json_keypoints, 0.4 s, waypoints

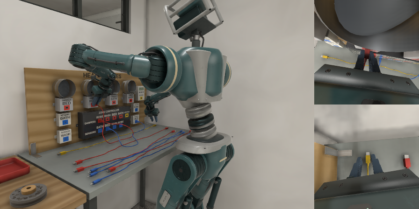R 641 -354 853, 19 -53 -82, -94 -34 0, 28. L 591 196 1036, 57 11 -81, 18 -98 0, 14. Base. Camera -494 762 1188, 70 -70 -13, -71 -71 2
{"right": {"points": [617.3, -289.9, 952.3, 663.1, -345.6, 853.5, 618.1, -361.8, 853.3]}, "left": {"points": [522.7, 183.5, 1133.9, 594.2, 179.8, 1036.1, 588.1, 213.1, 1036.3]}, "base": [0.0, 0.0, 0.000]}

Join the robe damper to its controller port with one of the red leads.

{"right": {"points": [618.3, -289.8, 950.3, 664.5, -345.2, 851.5, 619.6, -361.7, 851.3]}, "left": {"points": [524.4, 183.9, 1133.3, 594.3, 186.6, 1035.3, 590.7, 206.2, 1035.3]}, "base": [-0.4, 0.0, 0.000]}
